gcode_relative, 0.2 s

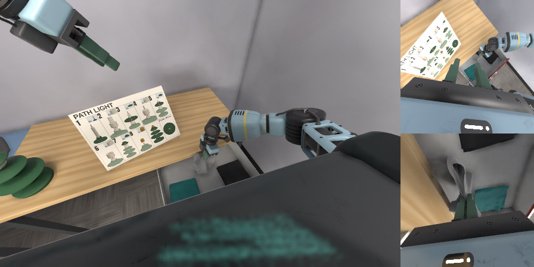R 450 -162 813, -8 18 -98, -99 -9 6, 3. L 455 83 1318, 39 -41 -83, -73 -68 -1, 35. Base. Head -17 49. Camera 97 -23 1433, 63 -19 -75, -29 -96 0

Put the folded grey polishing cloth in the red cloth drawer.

T1 G91 G1 X-8.0 Y-1.5 Z-4.7 A0.3 B-2.0 C0.0 S0.0
